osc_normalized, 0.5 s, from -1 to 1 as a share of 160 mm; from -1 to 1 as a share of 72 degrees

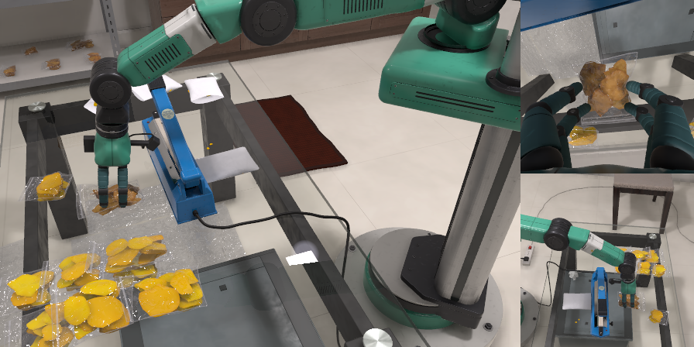R 625 441 26, 13 11 -99, -62 79 0, 62, tips 18 -43 146, 18 35 146, -18 35 146, -18 -35 146. Camera 7 1016 692, 34 -71 -62, -90 -43 -1

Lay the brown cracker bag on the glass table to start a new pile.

[0.002, 0.001, 0.296, 0.000, 0.000, 0.000, 0.06, 0.000, 0.000, 0.000, 0.000, 0.000, 0.000, 0.000, 0.000, 0.000, 0.000, 0.000, 0.000]
